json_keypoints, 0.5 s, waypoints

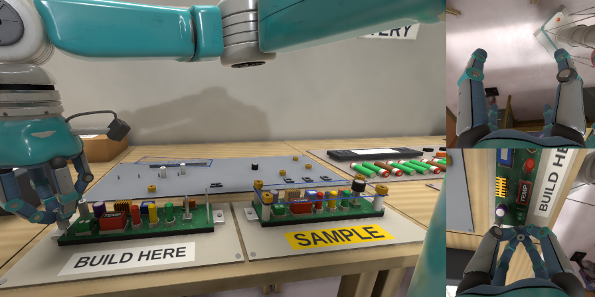R 451 -68 906, 1 0 -100, -29 96 0, 6, tips 0 -10 122, 10 0 122, 0 9 122, -9 0 122. L 311 398 1148, 0 0 -100, 0 -100 0, 126, tips 0 73 123, 73 0 123, 0 -73 123, -73 0 123. Base. Head -46 17. Camera 142 -67 1059, 67 -69 -29, -72 -70 0
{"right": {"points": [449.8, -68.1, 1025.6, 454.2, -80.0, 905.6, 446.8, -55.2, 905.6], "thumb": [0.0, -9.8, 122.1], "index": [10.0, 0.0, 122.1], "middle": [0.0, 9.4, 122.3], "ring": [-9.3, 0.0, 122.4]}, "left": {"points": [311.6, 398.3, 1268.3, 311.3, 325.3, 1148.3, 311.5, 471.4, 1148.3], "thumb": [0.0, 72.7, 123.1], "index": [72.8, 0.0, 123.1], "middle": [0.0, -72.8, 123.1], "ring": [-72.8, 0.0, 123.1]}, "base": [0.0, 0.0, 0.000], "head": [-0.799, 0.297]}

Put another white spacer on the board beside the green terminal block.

{"right": {"points": [449.8, -67.8, 1014.1, 453.4, -76.9, 894.1, 447.7, -57.8, 894.1], "thumb": [0.0, 4.3, 113.4], "index": [-10.4, 0.0, 108.3], "middle": [0.0, -12.7, 107.0], "ring": [12.0, 0.0, 108.0]}, "left": {"points": [311.7, 398.5, 1268.2, 311.5, 325.4, 1148.2, 311.7, 471.5, 1148.2]}}
